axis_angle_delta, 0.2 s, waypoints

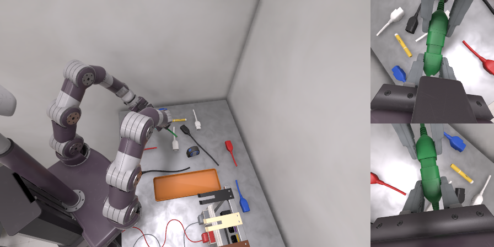R 473 52 962, 24 43 -87, 95 9 31, 34. L 468 127 956, 30 -57 -77, -95 -9 -30, 34. Base. Camera 48 -457 1905, 46 36 -82, 68 -73 6

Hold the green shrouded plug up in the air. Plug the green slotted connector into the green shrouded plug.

right position: 0.0 0.1 0.0; rotation: -0.27 0.04 -0.96 0.2; gripper: 2.4
left position: 0.0 -0.3 0.1; rotation: -0.43 -0.12 0.90 0.5; gripper: 2.4
base: -0.1 0.0 0.0
